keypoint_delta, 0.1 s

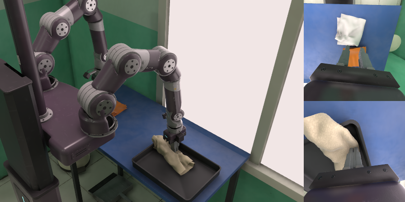R 119 1021 1075, 5 100 7, 80 -8 60, 2. L -255 910 1338, -12 98 -12, -60 2 80, 30. Base. Camera 1041, 1 58 82, 100 -1 0

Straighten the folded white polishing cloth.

R499502499498500497505499503 L500500500 B500500500
